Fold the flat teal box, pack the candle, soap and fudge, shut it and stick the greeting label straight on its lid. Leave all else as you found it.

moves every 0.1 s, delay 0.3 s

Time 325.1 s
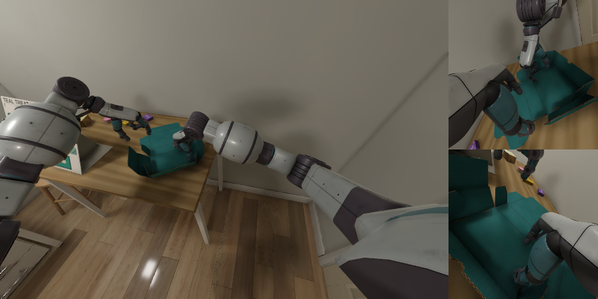C545 R451637382497600498433499574043t519515653i521602654m508554593e577609330 L400612384500600506408502461047t521488653i521396653m508446593e374583267 E476546

L498503502
Rt498498500
Ri501498501
Rt498497500
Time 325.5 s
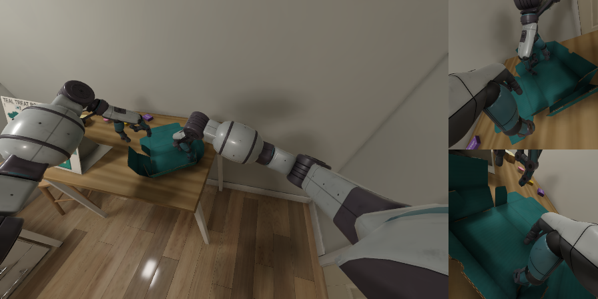C545 R451637382497600498433500574043t520515653i522603654m508554593e577609330 L398615385497600507408500461047t521488653i521396653m508446593e374582268 E476546

L500503503
Ri501499501
Rt498496500
hold
Ri501500501
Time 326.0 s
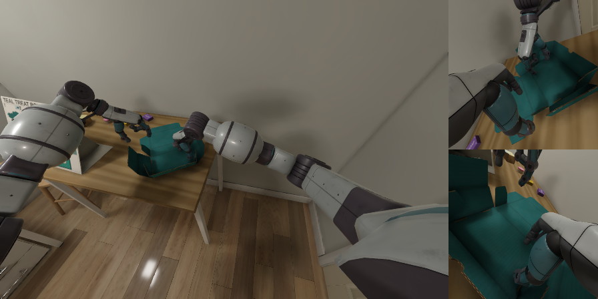C545 R451637382497600498433499574043t519514652i521602654m508554593e577609330 L398615385497600507408500461047t521488653i521396653m508446593e374582268 E476546

hold
Rt498496500 L499505503
L499514503
Rt498495500i501501500 L500524504
L500530504500501499500
Ri501501500 L499530504
Ri501501501 L499531503
